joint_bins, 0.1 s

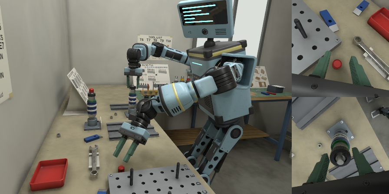R joints 124 9 -106 71 109 -82 -17, 546 -28 201, 1 1 -100, -97 24 -1, 50. L joints 110 57 -121 76 46 -52 -88, 617 574 65, 49 51 -70, 72 -70 -1, 42. Torso joints 473. Base. Camera 619 1209 463, -13 -96 -26, -99 12 4

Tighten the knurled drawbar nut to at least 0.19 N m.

124 129 134 128 124 125 83 117 128 128 128 128 128 128 128 96 128 128 128 128
